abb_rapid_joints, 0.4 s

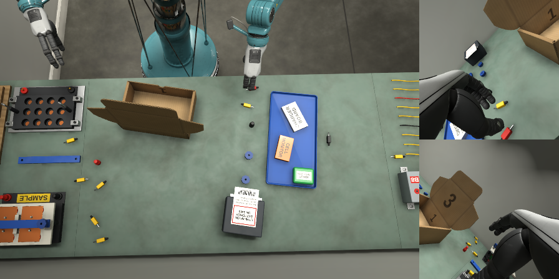R joints -24 41 16 135 47 -32 -2, 413 -291 193, 54 20 -82, 77 29 57, 96, tips 15 -12 123, 21 105 124, 4 107 125. L joints 11 41 -14 118 26 -72 27, 460 297 96, 3 0 -100, -100 5 -3, 30, tips 15 -24 124, 21 -69 125, 4 -69 125. Torso joints 355. Base. Camera 898 159 1007, -24 1 -97, 2 100 0
T_ROB_R: MoveAbsJ [-24.4,41.3,15.7,134.7,47.0,-31.6,-2.2], vmax, fine, tool0;
T_ROB_R: g_MoveTo 96.0;
T_ROB_R: Set_thumb [14.9,-12.4,122.9];
T_ROB_R: Set_index [21.1,105.4,124.2];
T_ROB_R: Set_middle [3.8,106.5,125.1];
T_ROB_L: MoveAbsJ [10.9,41.2,-14.3,117.6,26.2,-71.8,27.0], vmax, fine, tool0;
T_ROB_L: g_MoveTo 30.0;
T_ROB_L: Set_thumb [15.2,-24.4,124.1];
T_ROB_L: Set_index [21.3,-69.4,125.2];
T_ROB_L: Set_middle [4.3,-69.3,125.4];
Set_torso [355.1];
Set_base [0.0,0.0,0.0];

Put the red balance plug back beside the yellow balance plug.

T_ROB_R: MoveAbsJ [-24.3,40.5,15.6,134.9,46.2,-31.8,-2.1], vmax, fine, tool0;
T_ROB_R: Set_thumb [14.9,-12.5,123.3];
T_ROB_R: Set_index [21.2,105.6,124.1];
T_ROB_R: Set_middle [3.7,106.7,125.0];
T_ROB_L: MoveAbsJ [8.1,38.8,-11.0,117.8,17.9,-76.0,36.5], vmax, fine, tool0;
T_ROB_L: g_MoveTo 29.9;
T_ROB_L: Set_thumb [15.3,-24.0,124.2];
T_ROB_L: Set_index [21.6,-69.4,125.4];
T_ROB_L: Set_middle [4.3,-69.1,125.7];
Set_base [0.1,-0.1,0.0];
